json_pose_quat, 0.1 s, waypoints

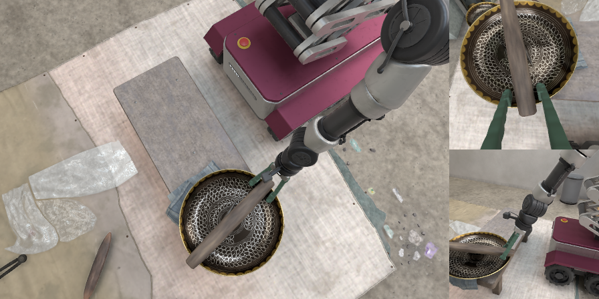R 500 375 60, 41 7 -91, 19 -98 1, 56. Camera 661 407 1023, -14 -21 -97, -83 56 0
{"arm": {"position": [0.500, 0.375, 0.060], "rotation": [0.018, -0.972, -0.094, -0.214], "gripper": 0.056}}

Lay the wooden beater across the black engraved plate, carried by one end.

{"arm": {"position": [0.500, 0.374, 0.067], "rotation": [0.017, -0.972, -0.094, -0.214]}}
